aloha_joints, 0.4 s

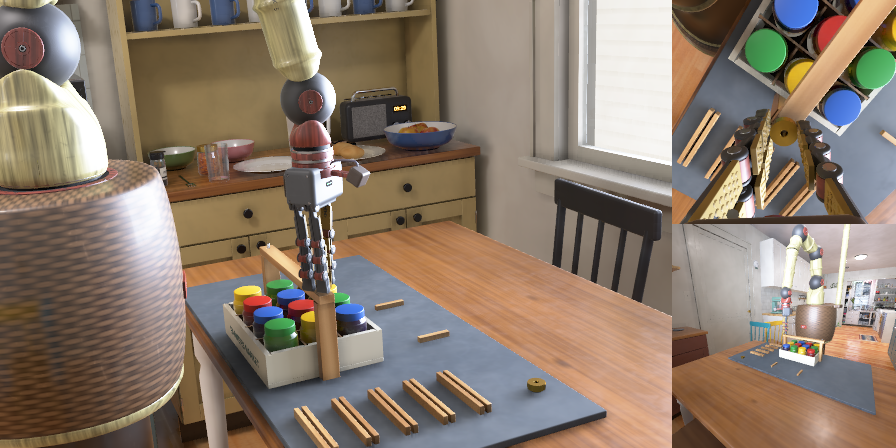R joints 3 9 52 106 1 12 -143, 414 -20 189, 0 0 -100, 66 75 0, 24. Torso joints 395. Camera 224 -1235 608, 17 95 -26, 98 -20 -7
[0.055, 0.162, 0.910, 1.857, 0.009, 0.208, -2.491, 0.18, 0.395]

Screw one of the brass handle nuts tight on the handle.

[0.055, 0.168, 0.903, 1.861, 0.004, 0.205, -1.565, 0.10, 0.395]
